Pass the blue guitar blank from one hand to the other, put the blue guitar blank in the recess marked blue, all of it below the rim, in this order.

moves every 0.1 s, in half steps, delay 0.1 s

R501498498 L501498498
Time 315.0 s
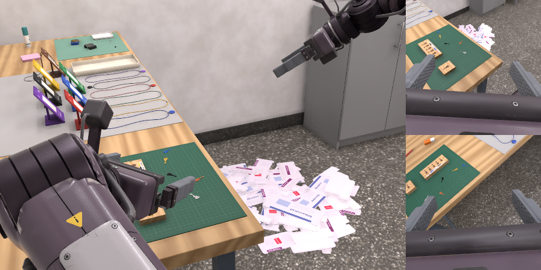C529 R542586484422560519532513594110e670557458 L479584375533540585591511460110e513570265

R502504499 L502504499
R502516499e497516503 L504516499e499518502
R504532499e497536503 L504534499e499536502
R501544498e499542502 L501544498e499544502
R501552498e498540501 L501550498e501546502
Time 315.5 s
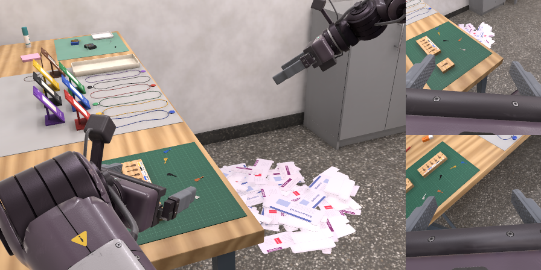C529 R542591484422560519532513594110e670561458 L479589375533540585591511460110e513574265

R502546499e499540502 L501544498e500542500
R502538499e499542502 L502540499e499540502
R503540497e497544503 L504542499e499544502
R501534498e495544506 L502536499e499542502
R502520499e496534507 L501520498e497530503
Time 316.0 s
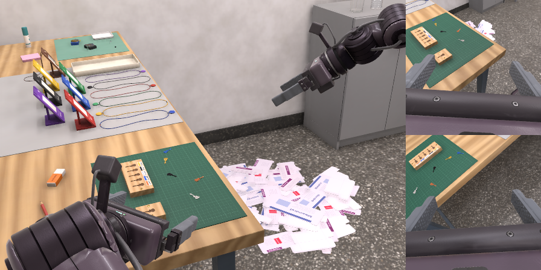C529 R542604483422560519532513594110e670572458 L480602375533540585591511460110e514586265

hold
hold
hold
R501500498
hold
R494500502500502500460
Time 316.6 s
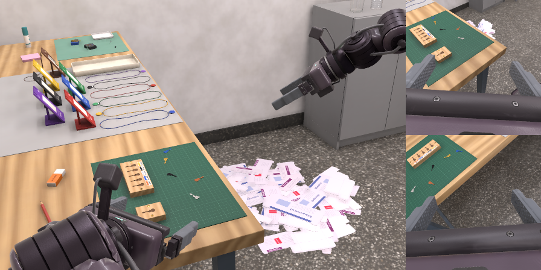C529 R542606484422560519532513594110e670577458 L479603375533540585591511460110e513590265

R478504509498508501460
R456508519494516500460
R430510531491524498500
R413512538489530497460
R409514539489532497460
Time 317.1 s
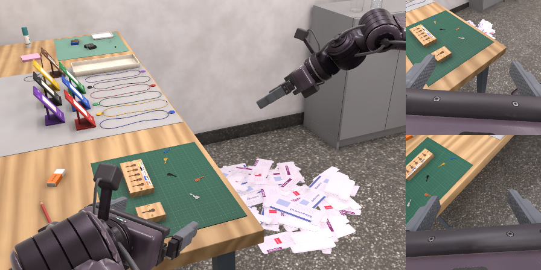C529 R533607488425561525543517589093e659575470 L480603375533540585591511460110e513590265

R412514540489532499461
R414512540489532499500
R413512538489532499500
R411514538489532499500
R411514538489534499500e361526509
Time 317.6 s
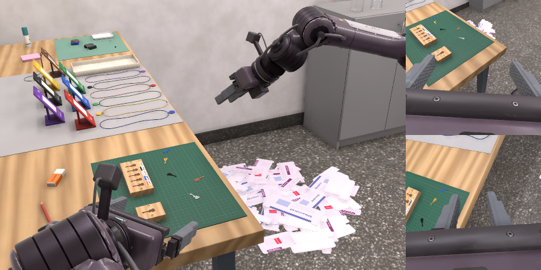C529 R507612500435566538567525570040e623581488 L479603375533540585591511460110e514590265

R411514538489534499500e365516495
R411512538489532499500e370508482
R413512538489532497500e371502473
R416512535489532497500e377490463
R424514526489534499500e385488454
